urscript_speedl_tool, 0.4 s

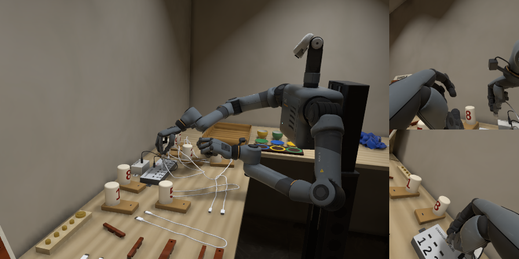R -136 468 1315, -19 96 -19, -96 -22 -19, 0, tips 18 40 123, 24 52 125, 6 53 125, -13 42 56. L 36 421 1202, -80 46 38, 59 69 42, 12, tips 18 -26 108, 26 -67 109, 6 -44 75, -13 -41 67. Base. Camera 607, 1 26 97, 100 -3 0

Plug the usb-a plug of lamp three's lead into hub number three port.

speedl(in_tool([-0.040, 0.038, 0.108, 0.15, -0.32, -0.29]), a=5) # right
rq_move(254) # right
set_thumb([0.000, 0.000, 0.000]) # right
set_index([0.000, 0.000, 0.000]) # right
set_middle([0.000, 0.000, 0.000]) # right
set_ring([0.000, 0.000, 0.000]) # right
speedl(in_tool([-0.014, -0.002, -0.009, 0.00, 0.00, 0.00]), a=5) # left
rq_move(223) # left
set_thumb([0.000, 0.000, 0.000]) # left
set_index([0.000, 0.000, 0.000]) # left
set_middle([0.000, 0.000, 0.000]) # left
set_ring([0.000, 0.000, 0.000]) # left
set_base([0.000, 0.000, 0.000])
